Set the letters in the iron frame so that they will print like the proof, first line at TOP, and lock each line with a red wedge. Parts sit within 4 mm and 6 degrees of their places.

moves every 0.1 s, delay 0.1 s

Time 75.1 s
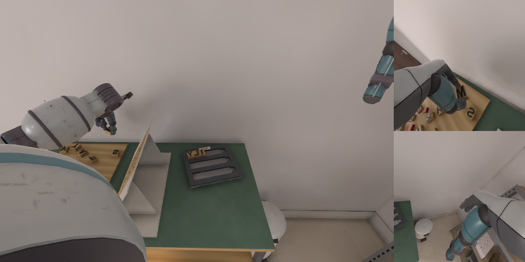C537 R585534326500600500574500568119t521486652i530630654m506630655e638525231 L399630423497600509587507451019t521470653i523416655m509446580e360589309

L540440501509509501500t502485497m500499499e504490515
L542441502509509501500e506488519
L546445502507509502500e508483525
L552452502505510502500e512479531
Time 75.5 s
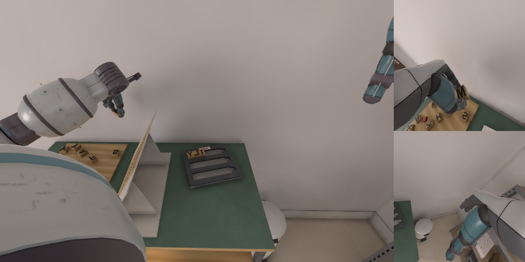C537 R585534326500600500574500568119t521486652i530630654m506630655e638525231 L415605424497597522580516442020t522470653i523416654m509444578e361585315

L558459501503510502500e516473537
L564468500502509502500e519469540
L568479499501509502500e523465542
L571487498500510502500e526459542
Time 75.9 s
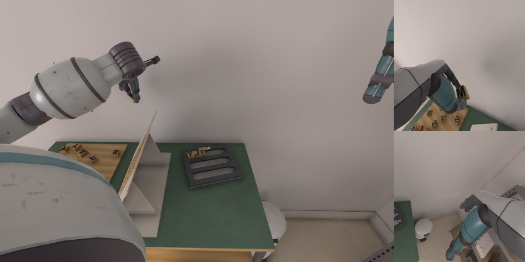C537 R585534326500600500574500567119t521486652i530630654m506630655e638525231 L438589425498596528571522433020t522470653i523416654m509444579e367575329

L571499497499510503500
L571509497499510502500
L566522497499509502500
L560536496498509502500
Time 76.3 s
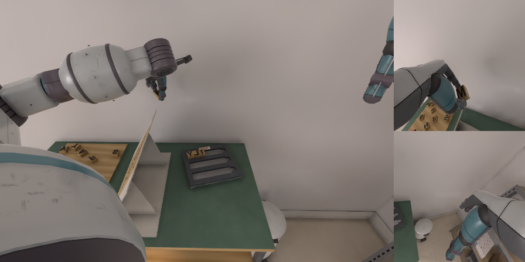C537 R585534326500600500574500567119t521486652i530630654m506630655e638525231 L466587424497596528560524424020t522470653i523416654m509444579e378558345

L552548495496510502500
L544555496493510501500
L539560496491510501500
L536562497490510501500
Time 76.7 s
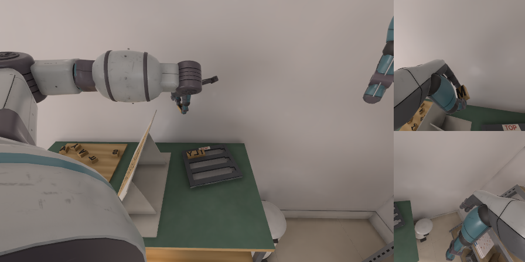C537 R585534326500600500574500567119t521486652i530630654m506630655e638525231 L488604422497597524549522416020t522470653i523416654m509444579e392544357

L536562497490510500500e539487520
L536562497490510500500
L536563496491510500500
L535561497493510500500
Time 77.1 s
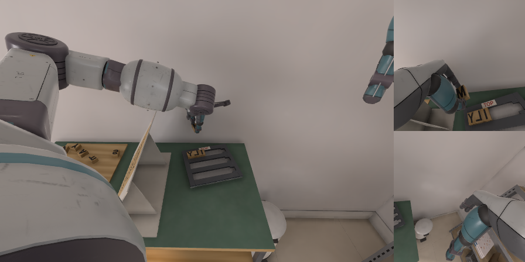C537 R585534326500600500574500567119t521486652i530630654m506630655e638525231 L503630420497599510537511408020t522470653i523416654m509444579e408537366

L530557497495508499500
L522549497497507499500e538498512
L513537498e529498508
L505524500500503499500e520499505
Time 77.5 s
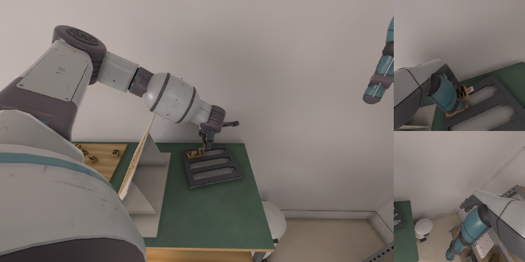C537 R585534326500600500574500567119t521486652i530630654m506630655e638525231 L515653418497600503526503404020t522470653i523416654m509444579e427536373

L500514500500501499500e509499502
L499507500
hold
hold
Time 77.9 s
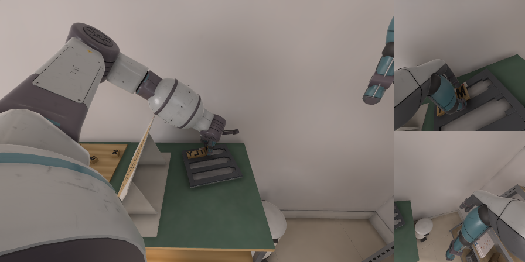C537 R585534326500600500574500568119t521486652i530630654m506630655e638525231 L517660418498600503524503403020t522470653i523416654m509444579e433536375

hold
hold
hold
L498502500499499499500
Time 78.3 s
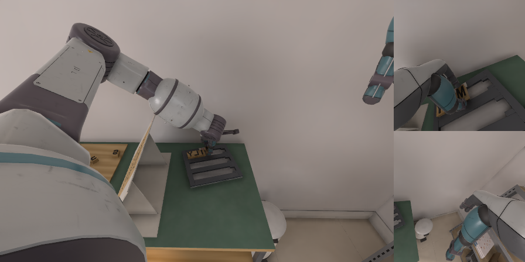C537 R585535326500600500574500568119t521486652i530630654m506630655e638525231 L517660418498600502524503403020t522470653i523416654m509444579e433536375

L497504500499498499500t501488498i502511498
L497505500499498500500t500496499i500504499
L498504500499499500500t500501500i500499500
hold
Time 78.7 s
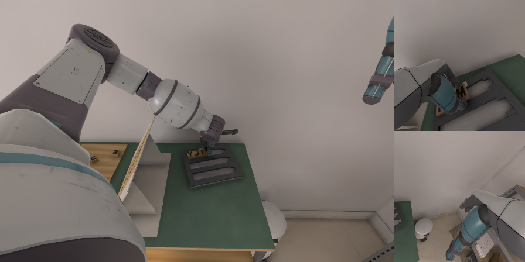C537 R585535326500600500574500568119t521486652i530630654m506630655e638525231 L516661418499600501526502403021t522471653i523415655m509444579e433536375

L498501500t500501500
Li500499500
Lt500503500i499497500
Lt500504500i499496500
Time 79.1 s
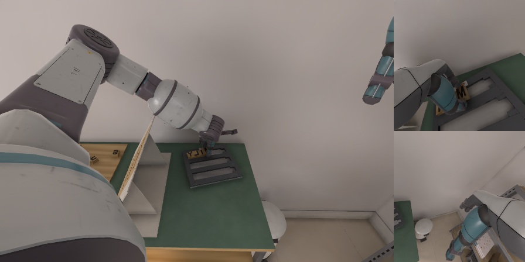C537 R585535326500600500574500568119t521486652i530630654m506630655e638525231 L515662418499600501526501403023t522473653i522413655m509444579e433537375

hold
Lt500501500m500501504
L500499500i500499500m500500507
L500493500m500500507
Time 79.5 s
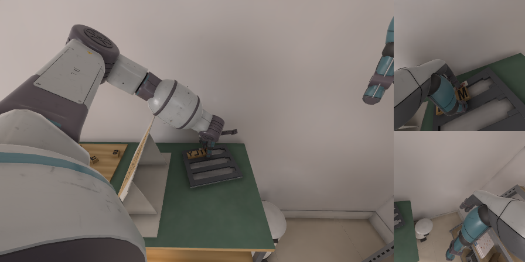C537 R585535326500600500574500568119t521486652i530630654m506630655e638525231 L515662418499600501526501403028t522476653i522410655m509444580e433537375

L499484500i500499500m500500507
L496467500m500501506
L491452499m500501506
L485438500498500498500m500500503
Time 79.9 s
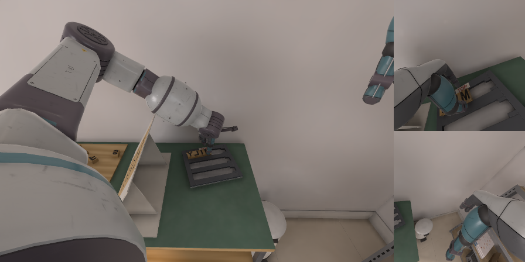C537 R585535326500600500574500568119t521486652i530630654m506630655e638525231 L514656418499600501526501403028t522476653i522408655m509445589e429534374

L480433500496501497500m500500502
L477431502494501495500
L477432502493501494500e442520474
L477432502492500493500
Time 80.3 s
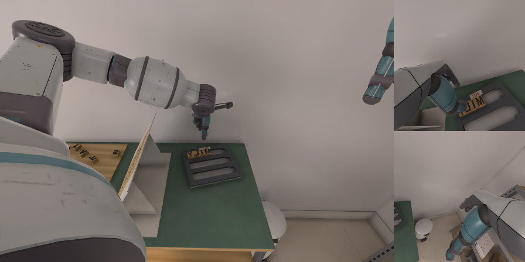C537 R585535326500600500574500568119t521486652i530630654m506630655e638525231 L508629419503600497525496403028t522476653i522408655m509446593e408533366

L475433502492500493500
L468435503493501494500
L460441502494501495500
L448452502
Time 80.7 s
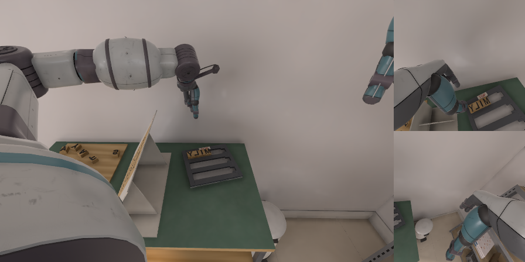C537 R585535326500600500574500568119t521486652i530630654m506630655e638525231 L498602419513598488524485404028t522476653i522408655m509446593e389544355

L440462502498500499500
L432476503499501500500e475551471
L429486503
L426496503
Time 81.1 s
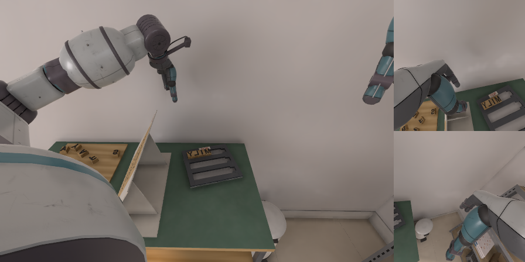C537 R585535326500600500574500568119t521486652i530630654m506630655e638525231 L476585419517597485522481404028t522476653i522408655m509446593e378564345

L426500503
L426508503e485538467
L428514503e486534467
L429522503500501502500e486531465
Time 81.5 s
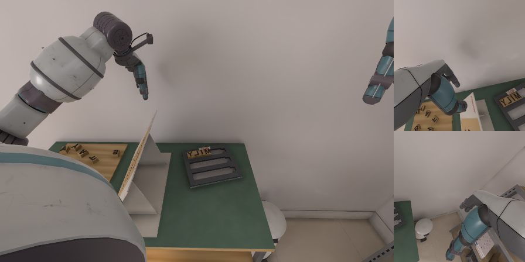C537 R585535326500600500574500568119t521486652i530630654m506630655e638525231 L447585420517597485522481404028t522476653i522408655m509446593e372583332

L432528502501501502500e488531464
L435533502502500503500e488528462
L437538501503500503500
L438539501504500504500
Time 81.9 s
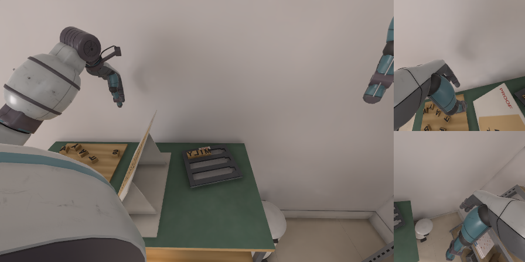C537 R585534326500600500574500568119t521486652i530630654m506630655e638525231 L420595421515598485521482404028t522476653i522408655m509446593e367595317

L439540502504500505500
L440540502504500505500
L440540501504500505500e493515466
L439540501505500505500e494514467
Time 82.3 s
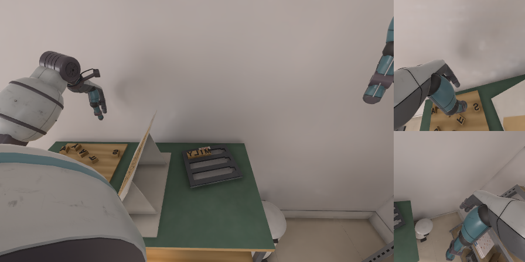C537 R585534326500600500574500568119t521486652i530630654m506630655e638525231 L395610422510599490521488403028t522476653i522408655m509446593e364604303

L440539501506501505500e496513470
L439539501505501505500
L440539501505500504500
L440540502505500504500
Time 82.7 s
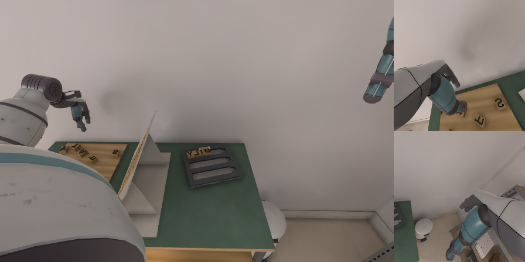C537 R585534326500600500574500568119t521486652i530630654m506630655e638525231 L370626422504600496521495402028t522476653i522408655m509446593e363609291

L440540502504500504500
L440539502503500503500
L442538502503500502500
L450534502502500502500
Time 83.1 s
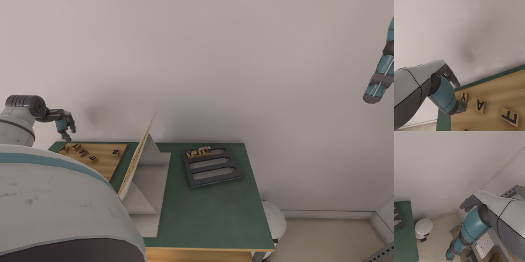C537 R585534326500600500574500568119t521486652i530630654m506630655e638525231 L346642422500600500520500402028t522476653i522408655m509446593e363612286

L461529502
L476521502501500501500
L488516501
L497508501
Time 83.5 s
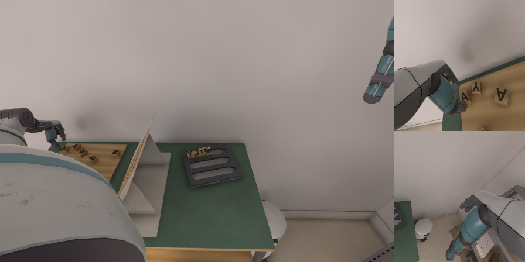C537 R585534326500600500574500568119t521486652i530630654m506630655e638525231 L329654423499600502520502402028t522476653i522408655m509446593e364613287

hold
hold
L500500500
hold
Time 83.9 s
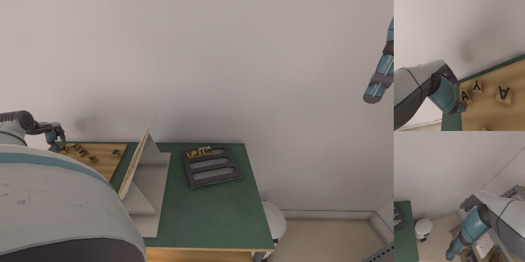C537 R585534326500600500574500568119t521486652i530630654m506630655e638525231 L328656423498600502520503402028t522476653i522408655m509446593e364613287

L500502501
L502504501
L502508501501501500500
L501513500
L500516500t500497500i500503500
